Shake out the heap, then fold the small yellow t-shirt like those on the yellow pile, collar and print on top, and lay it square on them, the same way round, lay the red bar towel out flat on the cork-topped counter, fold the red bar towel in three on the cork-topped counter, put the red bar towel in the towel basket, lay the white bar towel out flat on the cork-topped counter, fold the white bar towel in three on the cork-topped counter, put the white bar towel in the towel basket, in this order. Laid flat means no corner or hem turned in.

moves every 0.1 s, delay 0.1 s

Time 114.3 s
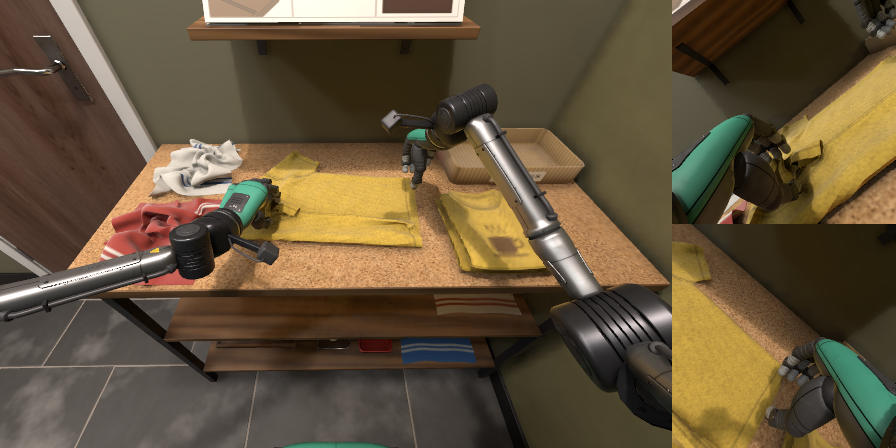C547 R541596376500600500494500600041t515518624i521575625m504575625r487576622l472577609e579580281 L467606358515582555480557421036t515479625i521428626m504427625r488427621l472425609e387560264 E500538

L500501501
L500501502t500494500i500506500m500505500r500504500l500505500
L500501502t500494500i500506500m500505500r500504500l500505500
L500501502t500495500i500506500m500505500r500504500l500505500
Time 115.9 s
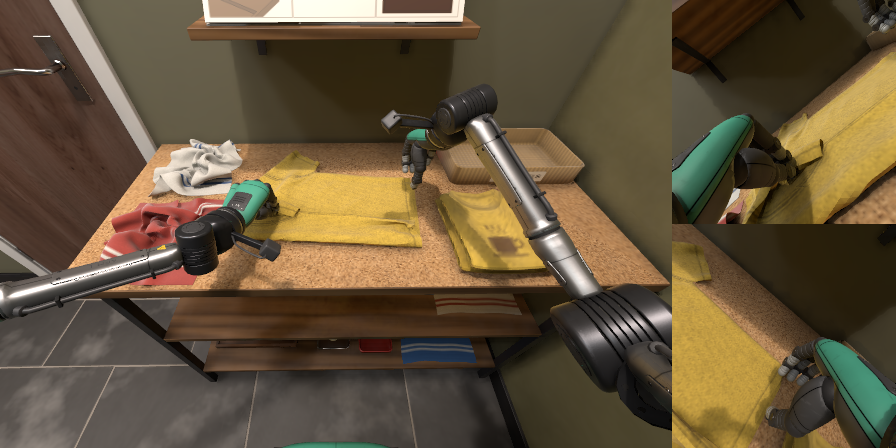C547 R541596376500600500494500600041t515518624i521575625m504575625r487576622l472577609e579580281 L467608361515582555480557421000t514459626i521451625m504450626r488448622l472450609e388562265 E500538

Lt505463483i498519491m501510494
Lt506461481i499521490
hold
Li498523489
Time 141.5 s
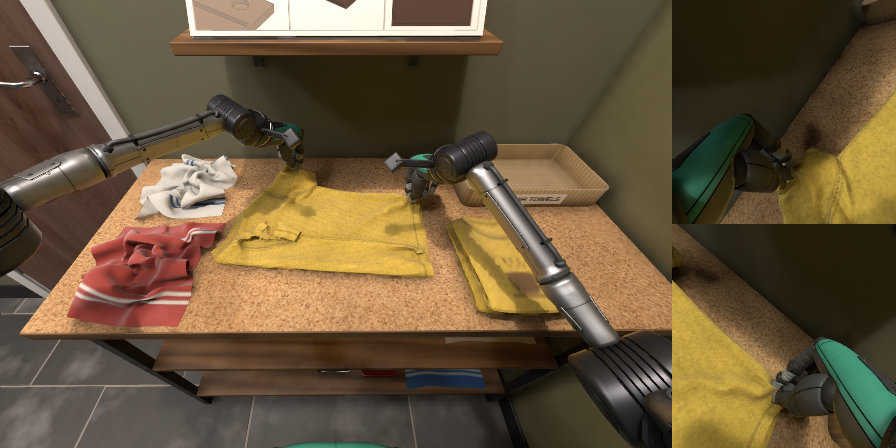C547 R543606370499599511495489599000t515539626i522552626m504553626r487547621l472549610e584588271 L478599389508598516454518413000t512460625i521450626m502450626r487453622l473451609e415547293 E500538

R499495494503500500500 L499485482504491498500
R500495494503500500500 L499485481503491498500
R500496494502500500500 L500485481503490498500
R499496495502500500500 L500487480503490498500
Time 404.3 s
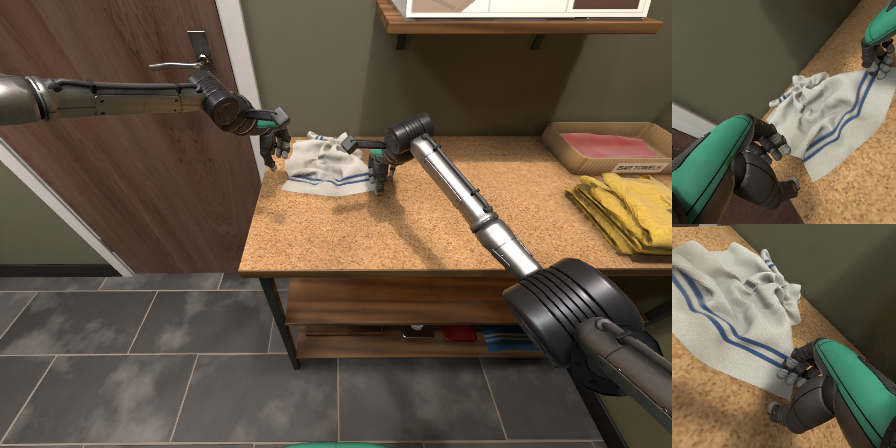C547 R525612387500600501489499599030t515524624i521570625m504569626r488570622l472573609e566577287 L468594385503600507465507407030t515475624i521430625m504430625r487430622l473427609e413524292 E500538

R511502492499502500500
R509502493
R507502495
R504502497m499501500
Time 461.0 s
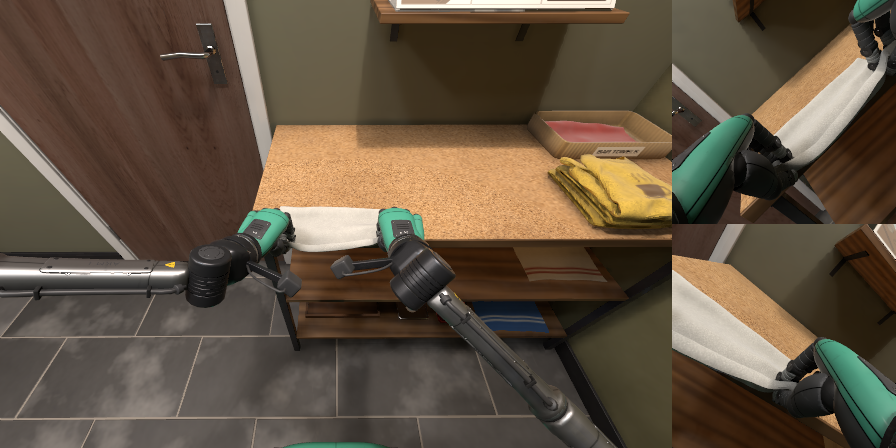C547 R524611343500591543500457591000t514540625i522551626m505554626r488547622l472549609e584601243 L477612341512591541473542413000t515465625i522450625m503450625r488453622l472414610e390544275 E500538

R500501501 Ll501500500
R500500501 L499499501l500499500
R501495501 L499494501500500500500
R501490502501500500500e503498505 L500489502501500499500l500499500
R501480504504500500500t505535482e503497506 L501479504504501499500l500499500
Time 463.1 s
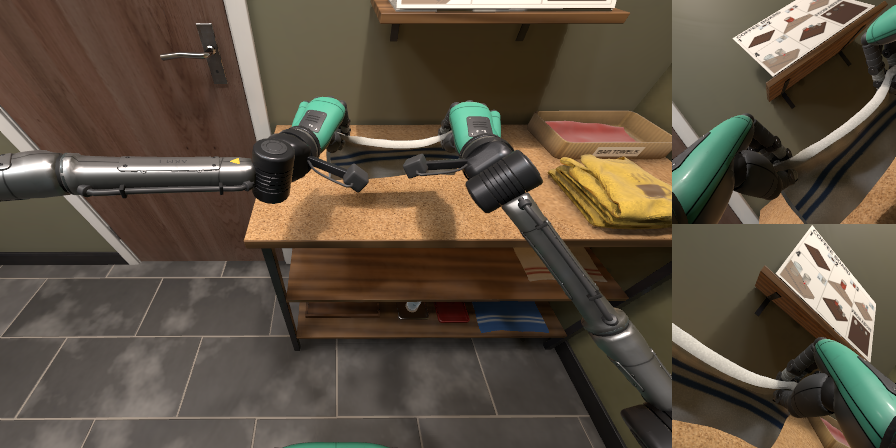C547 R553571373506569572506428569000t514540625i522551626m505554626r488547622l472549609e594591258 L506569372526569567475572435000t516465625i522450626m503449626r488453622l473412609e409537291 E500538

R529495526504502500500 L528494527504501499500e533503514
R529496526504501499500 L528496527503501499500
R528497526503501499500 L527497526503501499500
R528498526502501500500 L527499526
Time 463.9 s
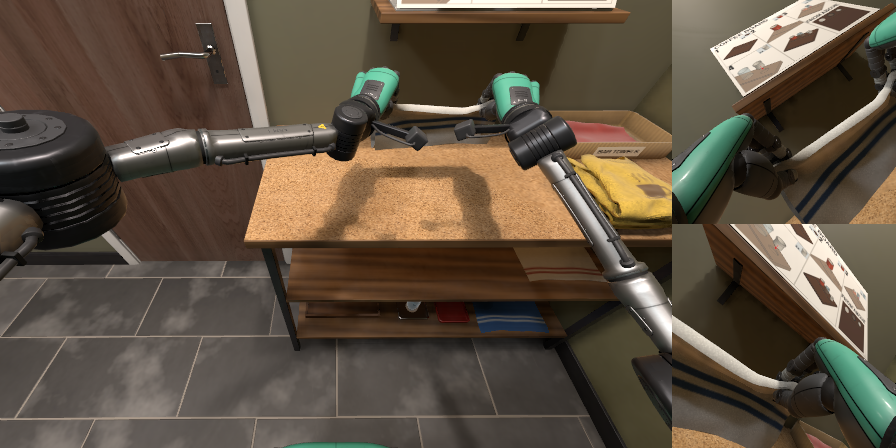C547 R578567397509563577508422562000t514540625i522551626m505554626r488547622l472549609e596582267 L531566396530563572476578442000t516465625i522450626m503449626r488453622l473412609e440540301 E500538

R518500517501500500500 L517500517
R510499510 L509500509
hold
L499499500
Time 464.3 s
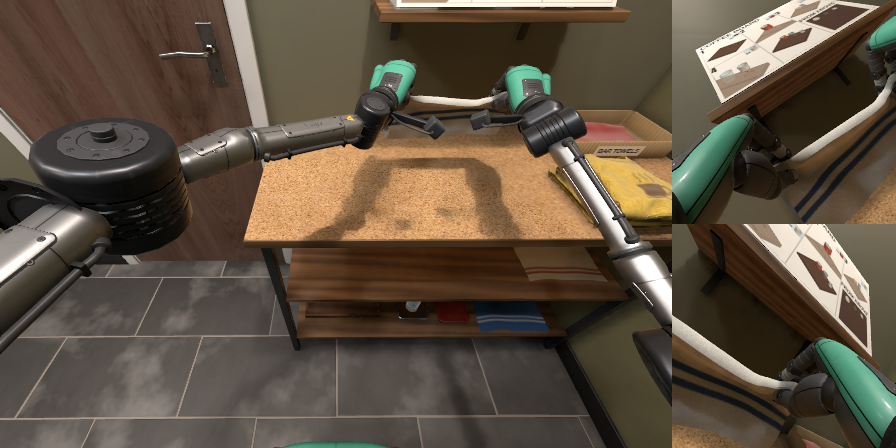C548 R586567406509562578508421561000t514540625i522551626m505554626r488547622l472549609e596578272 L539565404531562572476579443000t516465625i522450626m503449626r488453622l473412609e454542300 E500538

hold
hold
hold
hold
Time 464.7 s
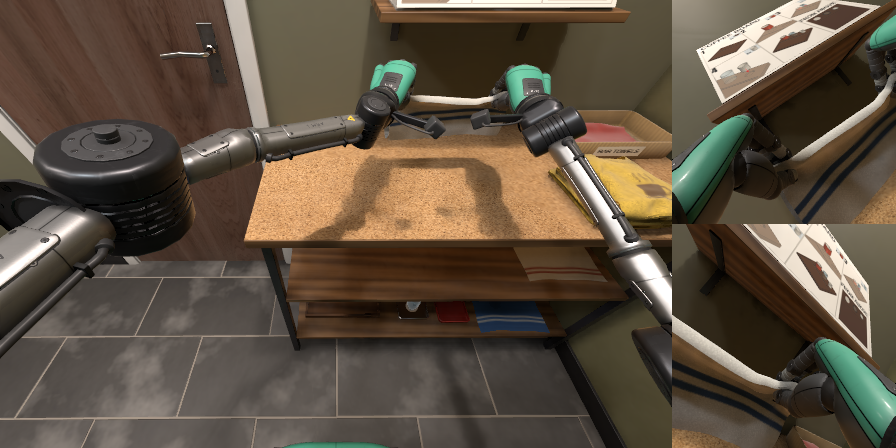C547 R586567405509562578508421561000t514540625i522551626m505554626r488547622l472549609e596578272 L539565404531562572476579443000t516465625i522450626m503449626r488453622l473412609e455542300 E500538

hold
hold
hold
hold
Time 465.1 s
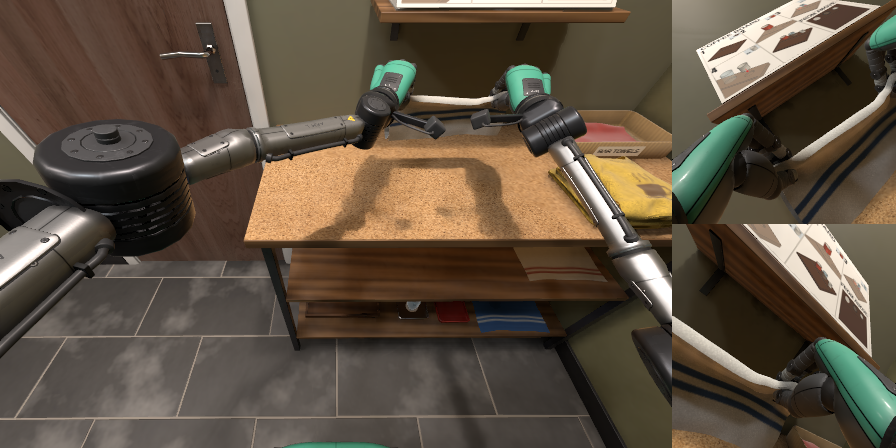C547 R586567405509562578508421561000t514540625i522551626m505554626r488547622l472549609e596578272 L539565404531561573476579443000t516465625i522450626m503449626r488453622l473412609e455542300 E500538

hold
hold
Re495504500
R500500500e486510501
R499501500e479515502
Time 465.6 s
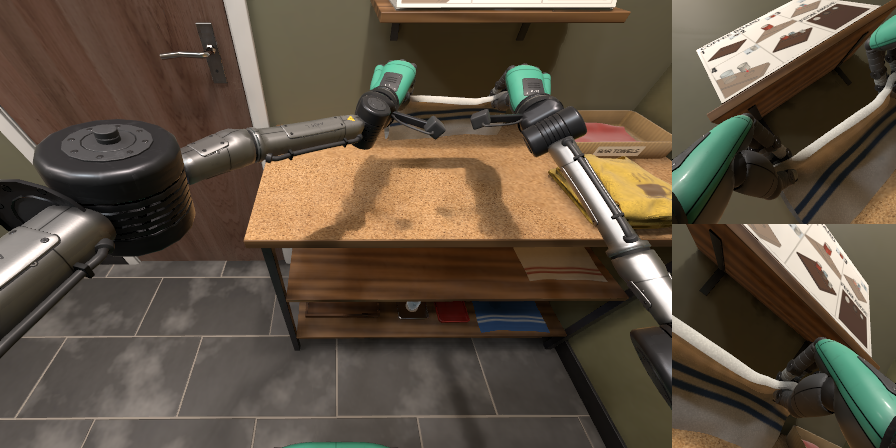C547 R586567405509562578508421561000t514540625i522551626m505554626r488547622l472549609e595579272 L539565404531561573476579443000t516465625i522450626m503449626r488453622l473412609e455542300 E500538

Re476515502
R499500499e475514503
R499500499e474512504
Re475510504
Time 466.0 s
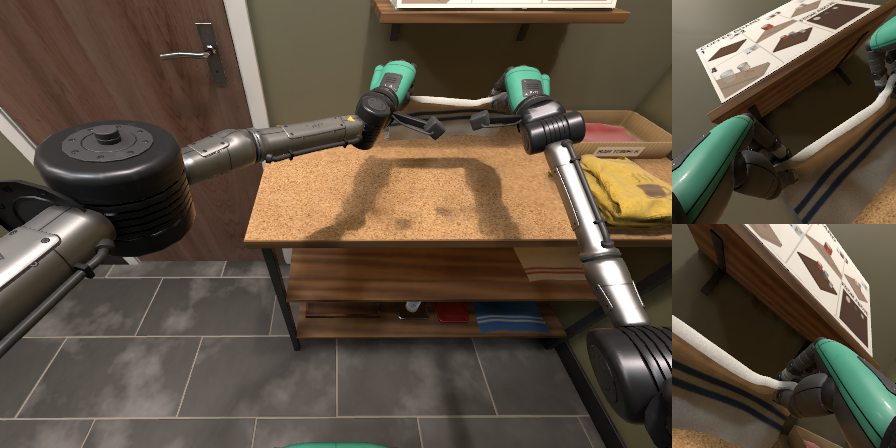C547 R586567405510562578508421561000t514540625i522551626m505553626r488547622l472549609e583586274 L539565404531562573476579443000t516465625i522450626m503449626r488453622l473412609e455542300 E500538

Re484505503
R500500500
hold
hold
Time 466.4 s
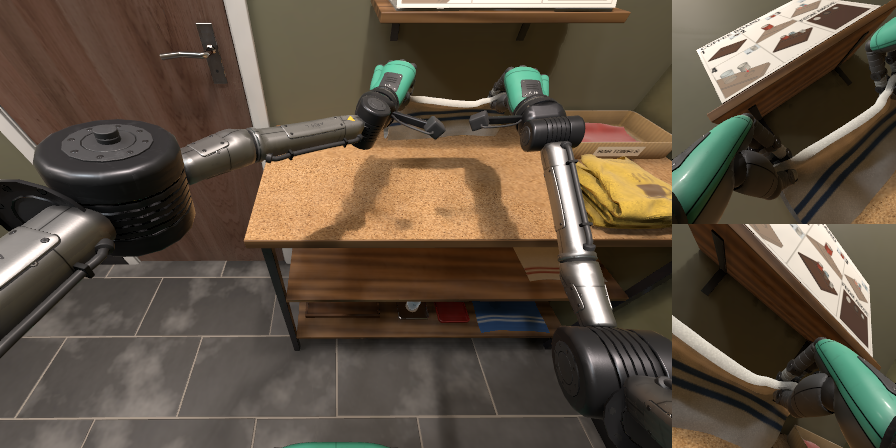C547 R587567406510561578508421561000t514540625i522551626m505553626r488547622l472549609e579587274 L539565404531561573476579443000t516465625i522450626m503449626r488453622l473412609e455542300 E500538

hold
hold
R499499500500499500500
hold
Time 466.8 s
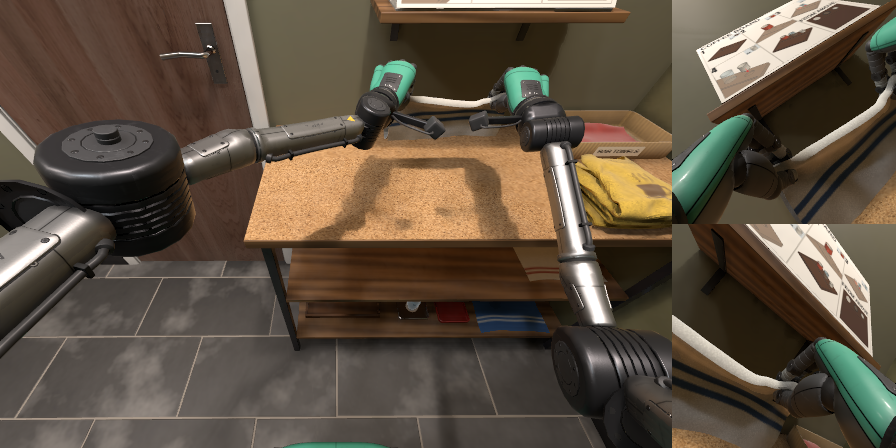C547 R587567406510561578508421561000t514540625i522551626m505553626r488547622l472549609e579587274 L539565404531562573476579443000t516465625i522450626m503449626r488453622l473412609e455542300 E500538

B501498500
B503493500
B505486500
R503502500 B508478500
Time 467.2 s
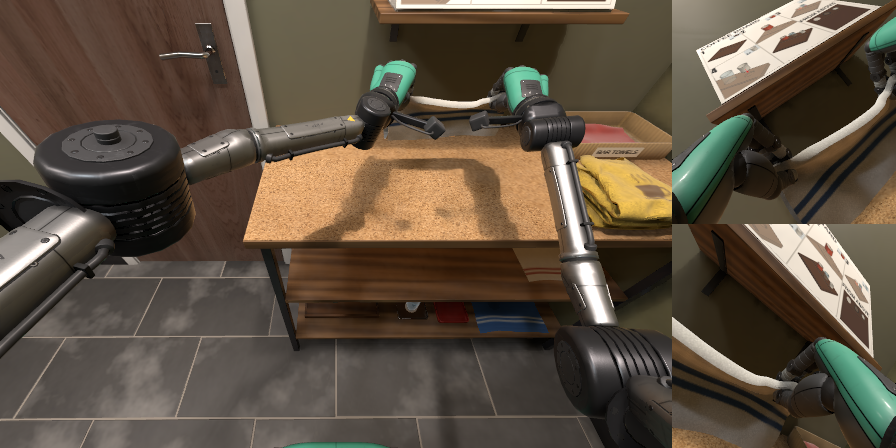C547 R586566406510561578507421561000t514540625i522551626m505553626r488547622l472549609e580587275 L539565404531561573476579444000t516465625i522450626m503449626r488453622l473412609e456542300 E500538

B511471500
B513464500
B515458500
B517453500
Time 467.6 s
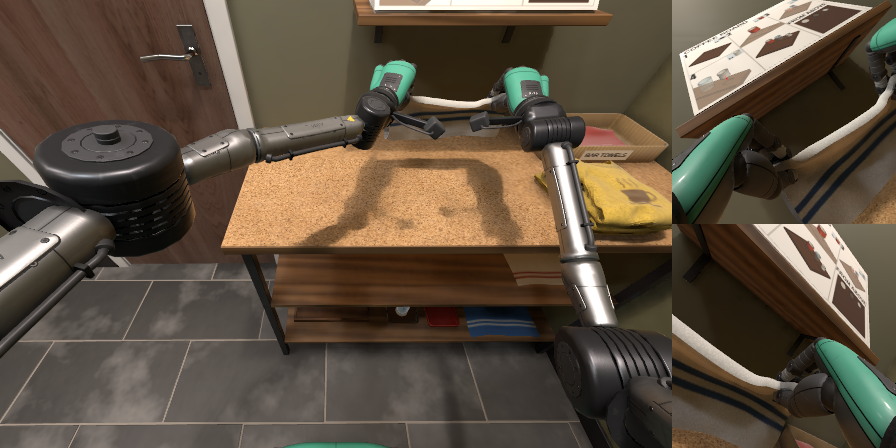C547 R586567405510561578507421561000t514540625i522551626m505553626r488547622l472549609e580587274 L539565404531561572476579443000t516465625i522450626m503449626r488453622l473412609e455542300 E500538

B519448500
B521443500
B522440500
B523437500
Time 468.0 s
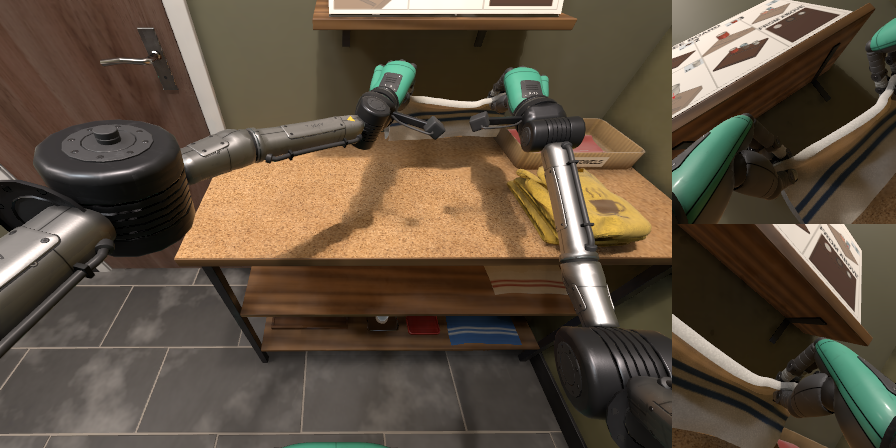C547 R586567406509561578507421561000t514540625i522551626m505553626r488547622l472549609e583587275 L539565404531561573476579443000t516465625i522450626m503449626r488453622l473412609e458542301 E500538

B524435500
B525433500
B525433500
B525433500
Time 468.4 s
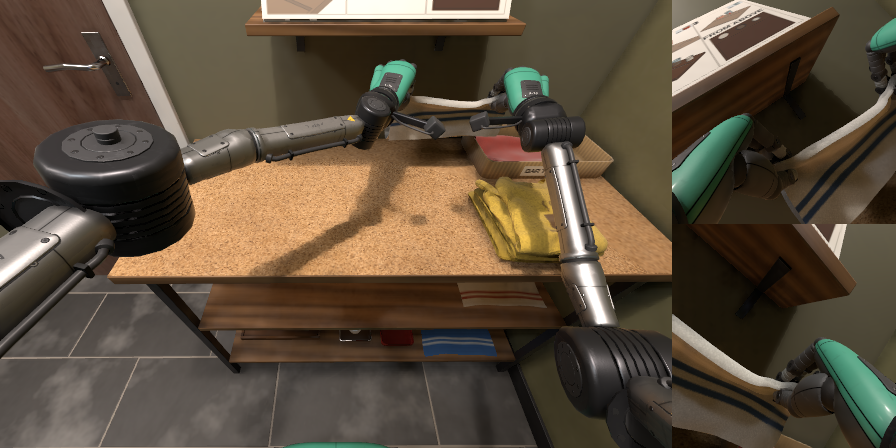C547 R586567405509561578507421561000t514540625i522551626m505553626r488547622l472549609e580587274 L539565404531561573476579443000t516465625i522450626m503449626r488453622l473412609e455542300 E500538

R500499500 B524435500
B523437500
B522440500
B521443500
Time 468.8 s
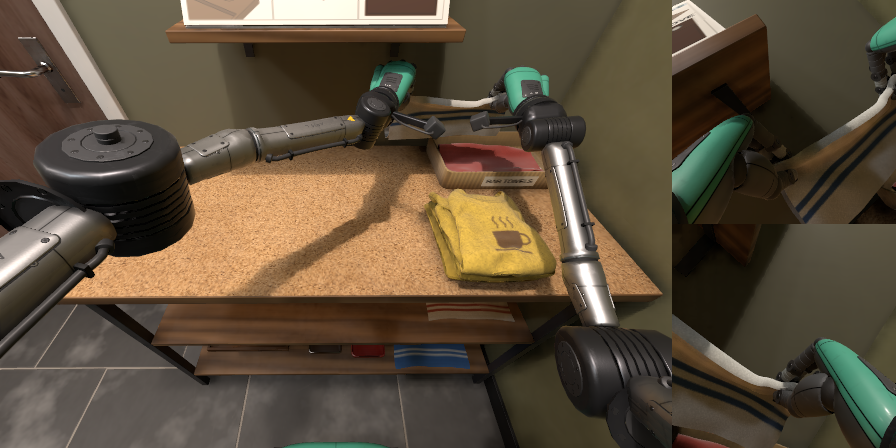C547 R586567406509562578508421561000t514540625i522551626m505553626r488547622l472549609e582587275 L539565404531562572476579443000t516465625i522450626m503449626r488453622l473412609e458542301 E500538

B519447500
B518452500
B516458500
B513465500
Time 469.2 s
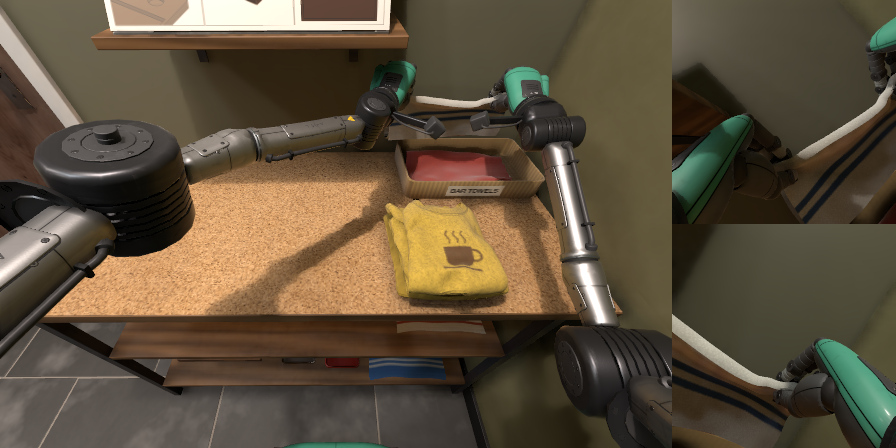C548 R586567406509562578508421561000t514540625i522551626m505553626r488547622l472549609e579587274 L539565404531562572476579443000t516465625i522450626m503449626r488453622l473412609e454542300 E500538

B510471500
B508478500
B506485500
B503492500
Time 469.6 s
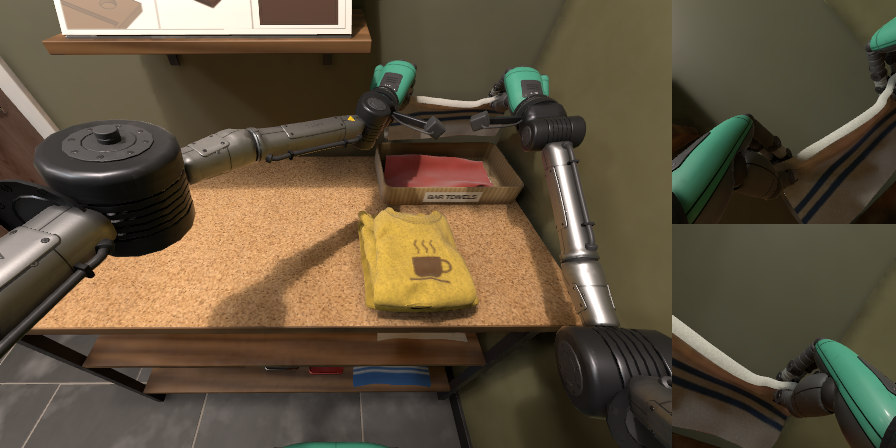C547 R586567406509562578508421561000t514540625i522551626m505553626r488547622l472549609e579587274 L539565404531562573476579443000t516465625i522450626m503449626r488453622l473412609e455542300 E500538

hold
hold
hold
hold
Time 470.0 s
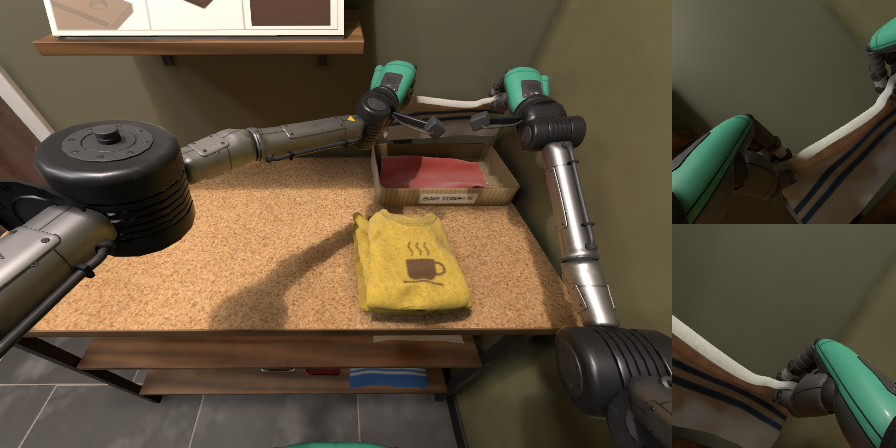C547 R586567406509561578507421561000t514540625i522551626m505553626r488547622l472549609e580587274 L539565404531561573476579443000t516465625i522450626m503449626r488453622l473412609e455542300 E500538

hold
hold
hold
hold
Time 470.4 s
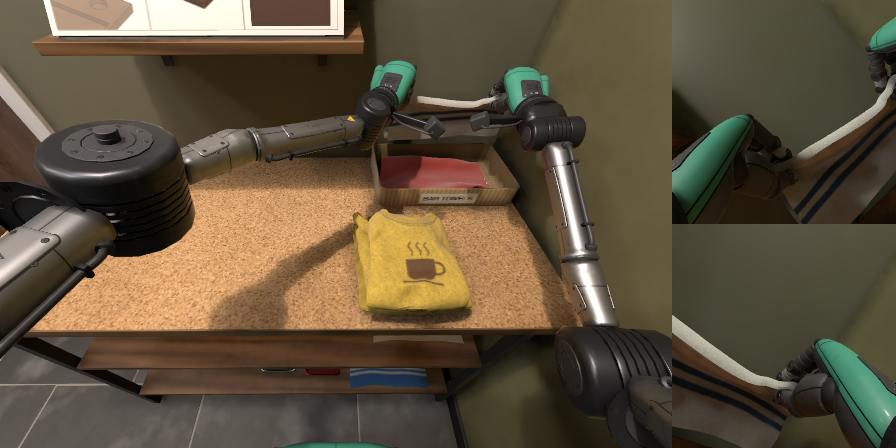C547 R586567406509562578508421561000t514540625i522551626m505553626r488547622l472549609e579587274 L539565404531562572476579443000t516465625i522450626m503449626r488453622l473412609e455542300 E500538

hold
hold
hold
hold
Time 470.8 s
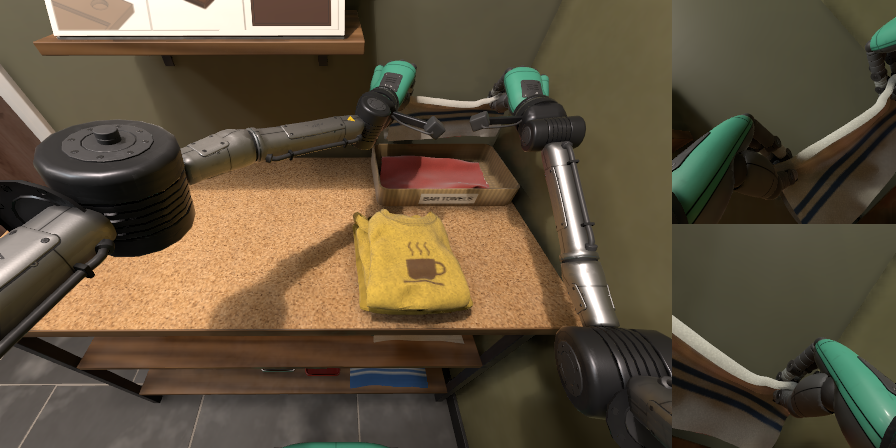C547 R586567406509562578507421561000t514540625i522551626m505553626r488547622l472549609e579587274 L539565404531562573476579443000t516465625i522450626m503449626r488453622l473412609e455542300 E500538

hold
hold
R500503499 L500503500
R499508499500501500500 L500508501
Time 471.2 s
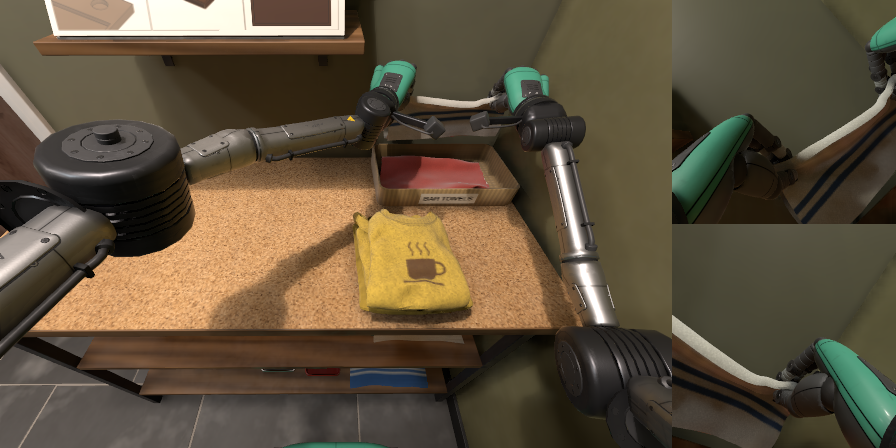C547 R586567406509561578507421561000t514540625i522551626m505553626r488547622l472549609e579587274 L539565404531561573476579444000t516465625i522450626m503449626r488453622l473412609e455543300 E500538

R499512498 L500512503e504514497
R499515498500501500500 L499515503
R499516499500501500500 L498516503
R499516499 L499514504
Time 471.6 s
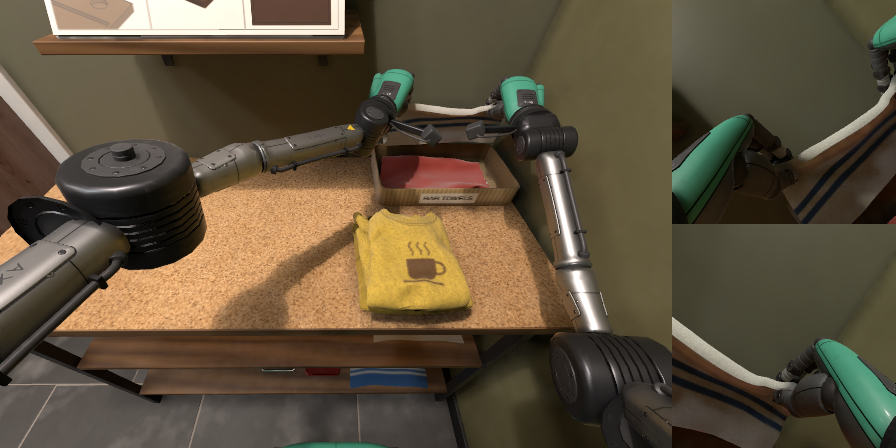C548 R586573405510562578508421561000t514540625i522551626m505553626r488547622l472549609e577590272 L539571405531562573476579443000t516465625i522450626m503449626r488453622l473412609e457548299 E500538

R500516499 L500515503
R500517500 L500514503
R500516500 L500514503
R500515500 L500513502
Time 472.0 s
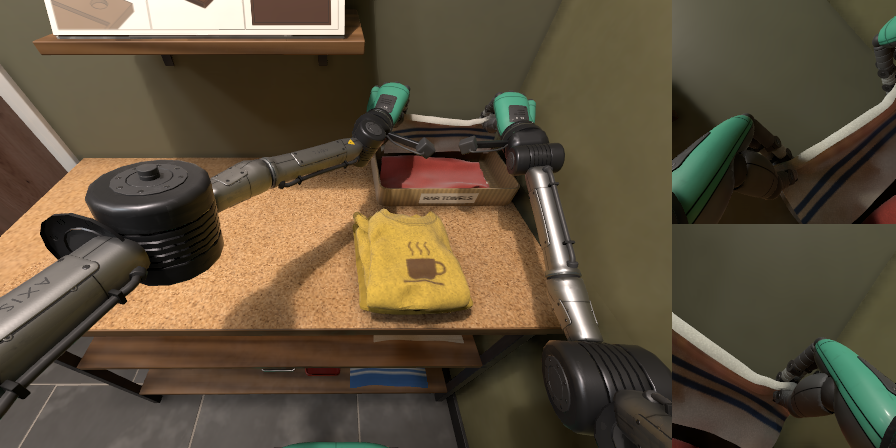C547 R586580405511562578509421561000t514540625i522551626m505553626r488547622l472549609e576591271 L539577407531561573476579444000t516465625i522450626m503449626r488453622l473412609e462552297 E500538

R500513496497501500500 L500511496497500501500
R500510492495501500500 L500509491495500502500
R500506489494500501500 L499507487495499503500
R500505488494500501500 L500506485495500502500e484501503
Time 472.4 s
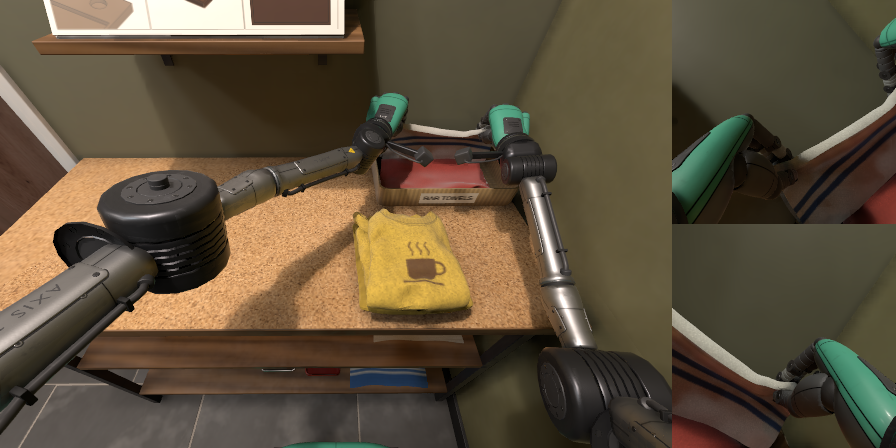C548 R586586403511565575509424565000t514540625i522551626m505553626r488547622l472549609e576593268 L539583405530565570475576440000t516465625i522450626m503449626r488453622l473412609e459552297 E500538

R500504487495500501500 L501504485495500502500e485500502
R500504487495500501500 L500505486495500502500
R500505488494500501500 L500506487494500503500
R500506489493500501500 L500507487494500503500
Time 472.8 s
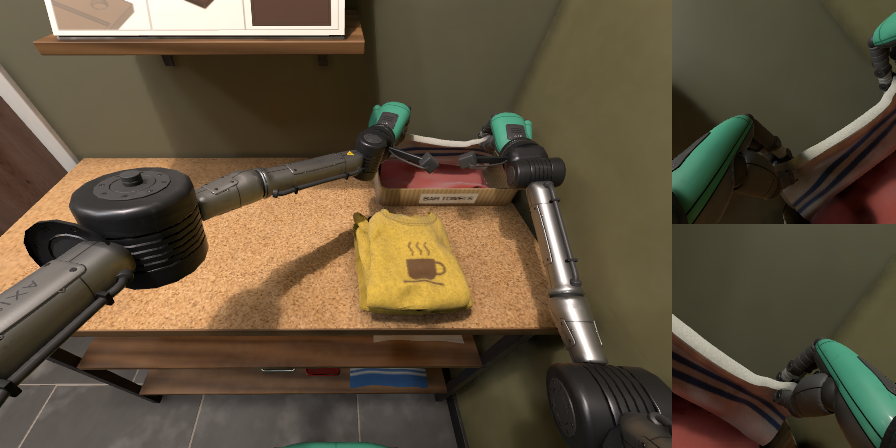C547 R586588397510571569511430571000t514540625i522551626m505554626r488547622l472549609e578595265 L538585398527571564472570434000t516465625i522450626m503449626r488453622l473412609e453552299 E500538

R500508489492500501500 L501508488493500503500
R500507490492500501500 L501509489493500503500
R500507493494499501500 L500508492494500502500
R500505495495499501500 L500506494495500502500
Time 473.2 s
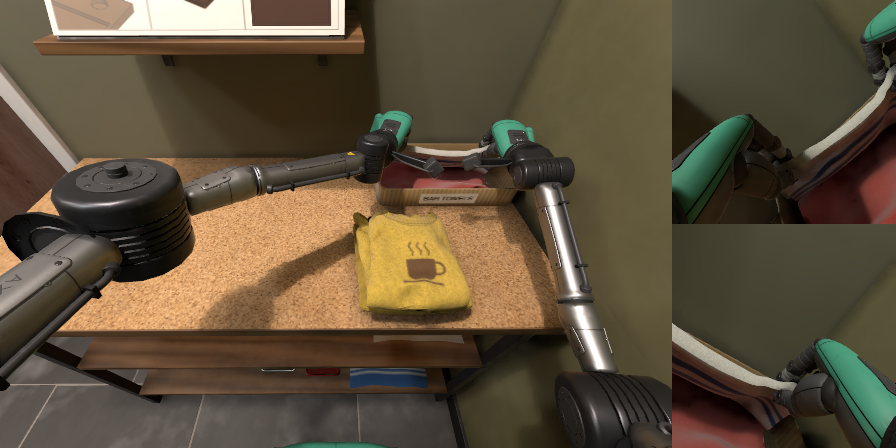C547 R586591393509578562511438577000t514541625i522551626m505554626r488547622l472549609e579595264 L539589394524578558469563428000t516465625i522450626m503449626r488453622l473412609e452551299 E500538

R500503497 L500503497
hold
hold
hold
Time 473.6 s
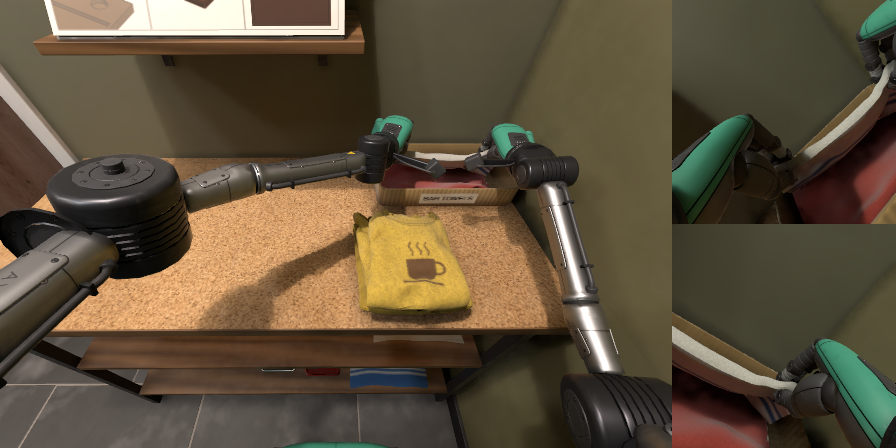C547 R586593391508581558511441580000t514541625i522551626m505554626r488547622l472549609e580595263 L539591392523581554468559426000t516465625i522450626m503449626r488453622l473412609e451550299 E500538

hold
R500501498499500500500 L500501497499500500500
R500503495497500500500 L500503495497500501500
R500505493496500500500 L500506493496500502500
R500506492496500501500 L501508492496500502500
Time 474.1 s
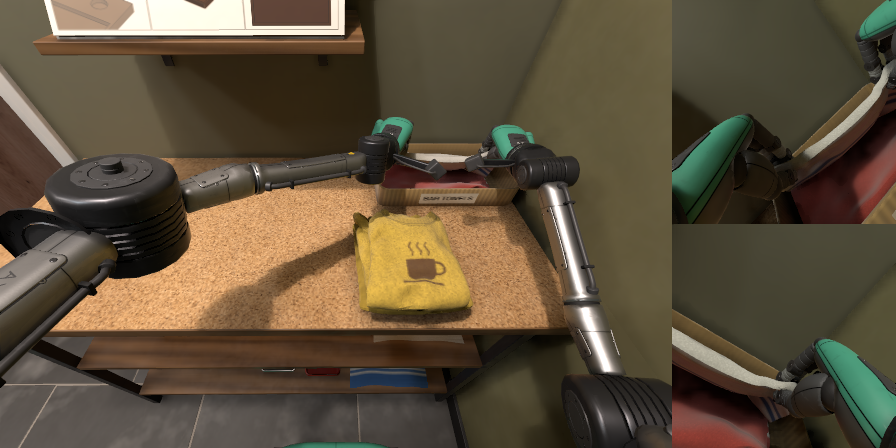C547 R586594390508582557511443581000t514541625i522551626m505554626r488547622l472549609e580595263 L539592391522582553468557424000t516465625i522450626m503449626r488453622l473412609e451550299 E500538

R500507492495500501500 L500509493495500502500
R500507493494500501500 L500509494495500502500
R500508495494500501500 L501508494495500502500
R500509495495500501500 L501510495495500502500e504496500
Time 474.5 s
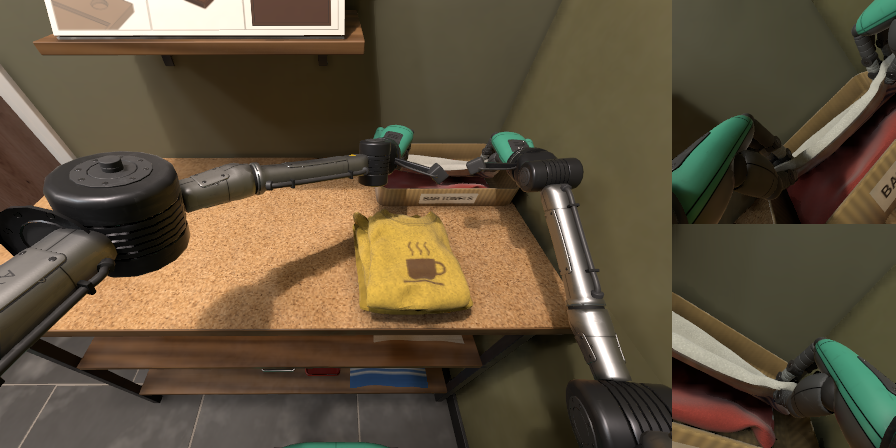C547 R586598387507587549512450586000t514541625i522552626m505554626r488547622l472549609e581595262 L539597387519587546466550420000t516465625i522450626m503450626r488453622l473412609e451549299 E500538

R500509496495500500500 L500510496495500502500
R500509497494500500500 L500510497495500502500
R500508498495500501500 L500509497496500502500
R500506499497500501500 L500507498497500501500
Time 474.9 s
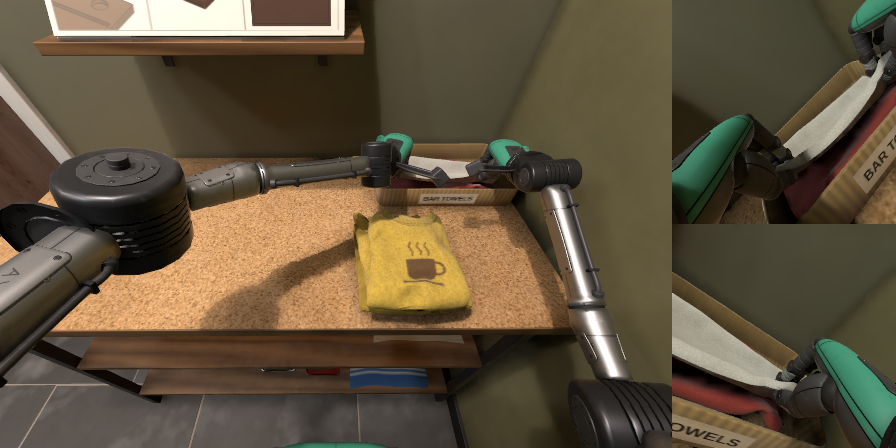C547 R586602385506590543512457589000t514541625i522552626m505554626r488547622l472549609e582595262 L539601386517590540465544417000t516465625i522450626m503450626r488453622l473412609e453548299 E500538

L500503499498500501500
hold
L500499500
hold
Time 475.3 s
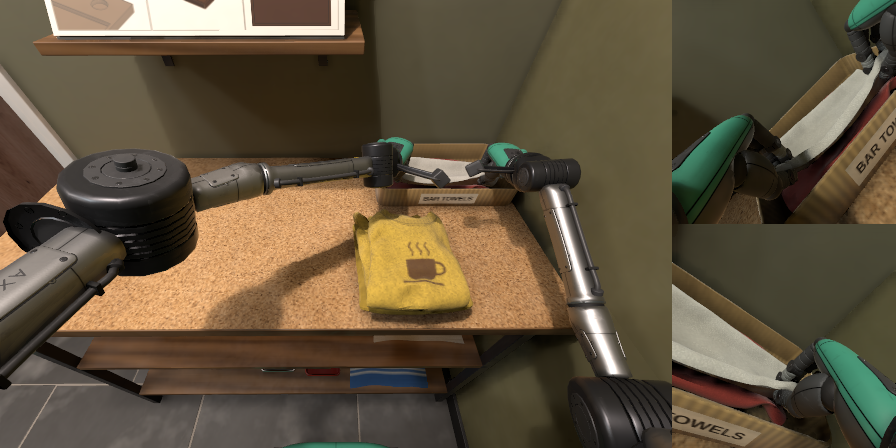C547 R586604385506591541513459590000t514541625i522552626m505554626r488547622l472549609e582595263 L539603385516591537464541416000t516465625i522450626m503450626r488453622l473412609e454549299 E500538

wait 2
Rt505533484i497480491m500490495r499502500l500501500 L500500497t503467484i497518491m502509495r500499500
R500498499t503517492i498493496m499499497r499507500l497508501 L500500495t502481492i499505497m501499498r499489502l500503501
Rt501493499i499512501m499511500r499518501l499516501 Lt500502498i499487500m500490498r499485501l501511501
R500499498t501481500i500519499m499517500r500519500l500523500 L500500498t499513500i499482501m499485500r499482500l500513500
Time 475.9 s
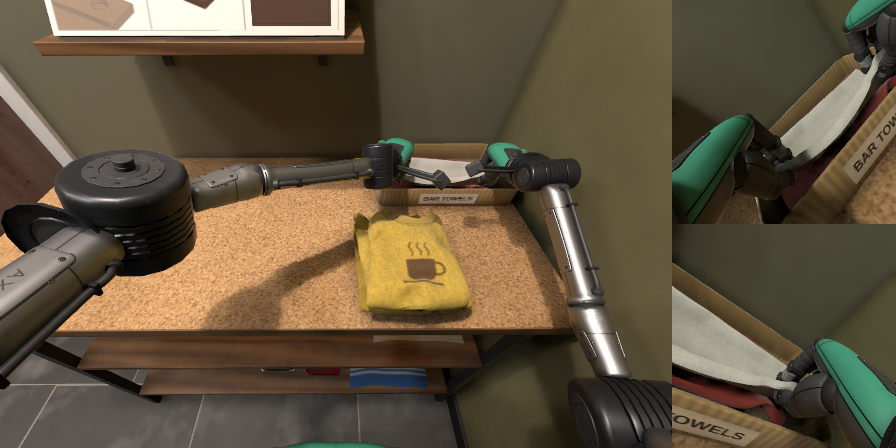C547 R586603385506591541513459590000t514541624i521553626m505554626r487549622l471551610e582595262 L539603384516591537464541416001t516465625i522449626m505448626r487450622l472412610e453549299 E500538

R501499497t502478501i500519499m500517500l502516499 L501499498t499517501i499479500m500481501r500488499l500508499
R501498497t500485501i500511499m500509500r501509499 L502497498t499513501i500488500m500487501l499501499
R500495498t500495500r500506500l501503499 L501494498t500505500m500494500r501493499l500501499
R500492498r500504500 L501492498t500501500
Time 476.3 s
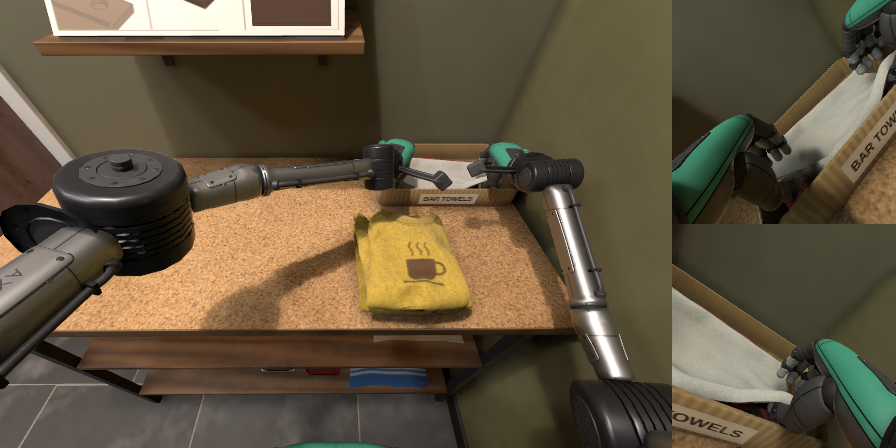C547 R586603384506591541513459590034t515523624i521572625m504572625r487568622l472573610e582595262 L539603383516591537464541416034t515478624i521428626m504429625r487433622l472424610e453549299 E500538

R500488498t500498500 L501488499
R500486497t500499500i500499500 L502486498t500499500r500499500
R500483496501500500500t500501500 L501483496501500499500
R500481495502500500500t500501500 L500481495502500499500e492489502
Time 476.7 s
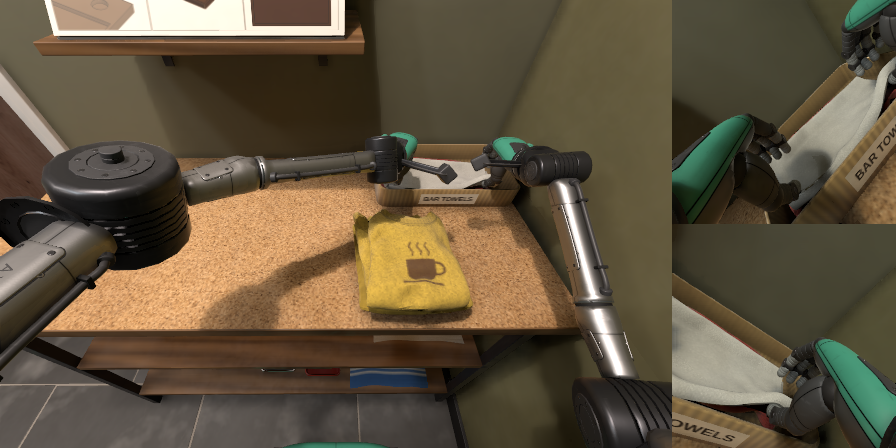C547 R587598383506591541513459590036t515521624i521572625m504572626r487572622l472574609e583594262 L540597382516591538464541416036t515478624i521428626m504428625r488427621l472425609e451546300 E500538

R499478493503500499500 L499479493503500499500e490488502
R498478491504500499500 L498477491504500498500e487490502
R497476491505500499500 L497476491505500498500
R495475492506500499500 L495475492506500498500
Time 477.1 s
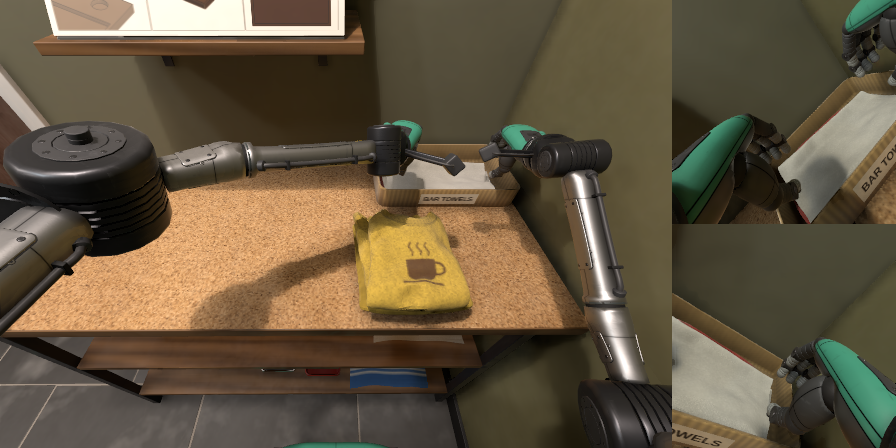C547 R586588380507589546512454588035t515522624i521571625m504572626r487572622l472574609e584595261 L539588379518589543465546418035t515478624i521428626m504428625r487428622l472425609e446541301 E500538

R493475492507500499500 L493475492506500497500
R491476492507500499500 L491476492506500497500
R489478494506500499500 L489479494505500498500
R489483495504500500500 L489483495504500498500e485492499
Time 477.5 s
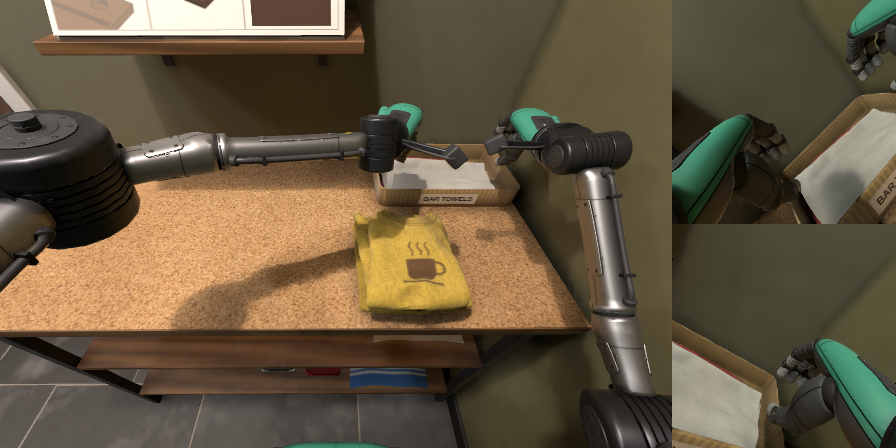C547 R583578377508584553512446583035t515522624i521571625m504572626r487572622l472574609e584596259 L537578377521584550467554423035t515478624i521428626m504428625r487428622l472425609e440540301 E500538

R490488497503500500500 L490487496503500499500e487493499
R493492497503500499500 L492492497502500499500
R496496498 L496496499
hold
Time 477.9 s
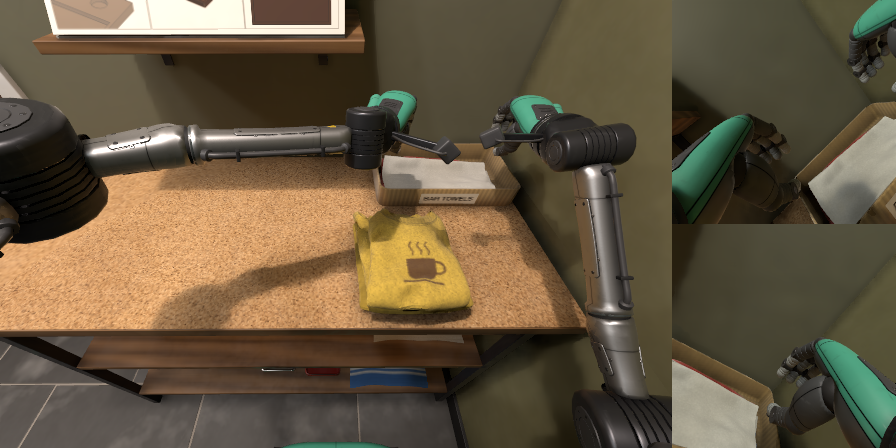C548 R579572375509581558511441580035t515522624i521571625m504572626r487572622l472574609e582596259 L532572375523581554469559426035t515478624i521428626m504428625r487428622l472425609e434538300 E500538

R500499500
hold
hold
B494503500
B483508500
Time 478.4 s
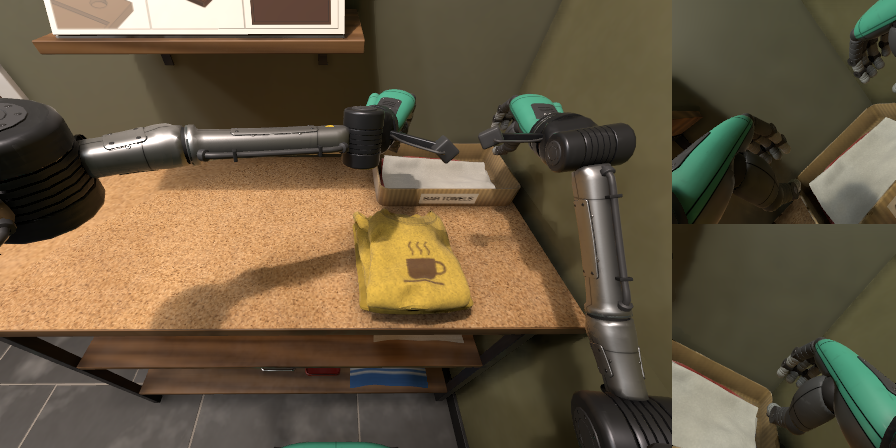C548 R579572375509581558511441580035t515522624i521571625m504572626r487572622l472574609e581596258 L532572375523581554469559425035t515478624i521428626m504428625r487428622l472425609e433537299 E500538

B472513499
B462517499
B454522499
B448525499
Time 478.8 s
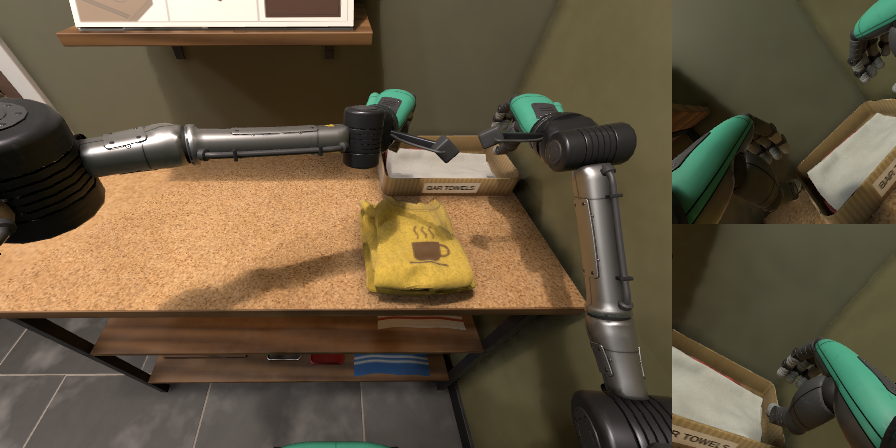C548 R579572375509581558511441580035t515522624i521571625m504572626r487572622l472574609e580596256 L532572375523581554469559425035t515478624i521428626m504428625r487428622l472425609e432537297 E500538

B444526498
B443526498
B445526499
B450524499
